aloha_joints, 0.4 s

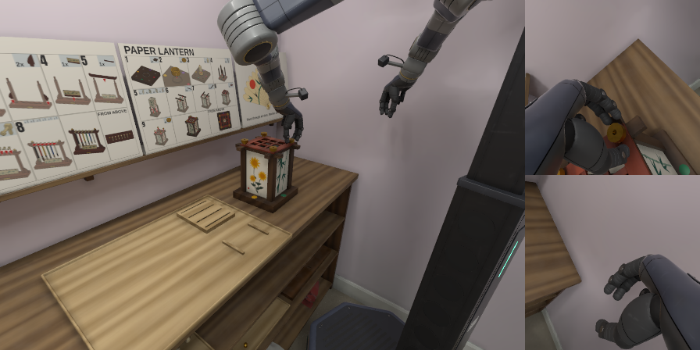R joints -97 76 139 132 -24 -33 -30, 303 -198 328, 0 0 -100, 83 -56 0, 34, tips 15 23 125, 24 71 126, 6 71 125, -10 40 67, -21 39 60. L joints 50 57 -108 79 88 -41 -50, 454 113 232, 0 1 -100, -29 96 1, 34, tips 15 -22 124, 24 -71 125, 6 -72 125, -10 -40 65, -21 -39 58. Torso joints 836. Base. Camera -256 693 498, 76 -49 -41, -53 -85 3
[0.877, 1.003, -1.893, 1.382, 1.545, -0.710, -0.880, 0.36, 0.015, -0.022, 0.124, 0.024, -0.071, 0.125, 0.006, -0.072, 0.125, -0.010, -0.040, 0.065, -0.021, -0.039, 0.058, -1.691, 1.320, 2.432, 2.296, -0.416, -0.575, -0.528, 0.35, 0.015, 0.023, 0.125, 0.024, 0.071, 0.126, 0.006, 0.071, 0.125, -0.010, 0.040, 0.067, -0.021, 0.039, 0.060, 0.836, 0.000, 0.000, 0.000]

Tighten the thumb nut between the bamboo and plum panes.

[1.041, 0.821, -1.904, 1.583, 0.761, -0.701, 0.053, 0.35, 0.015, -0.022, 0.124, 0.024, -0.072, 0.125, 0.006, -0.072, 0.125, -0.010, -0.040, 0.066, -0.021, -0.039, 0.059, -1.692, 1.321, 2.432, 2.298, -0.417, -0.575, -0.528, 0.35, 0.015, 0.023, 0.125, 0.024, 0.071, 0.126, 0.006, 0.071, 0.125, -0.010, 0.041, 0.066, -0.021, 0.039, 0.060, 0.836, 0.000, 0.000, 0.000]
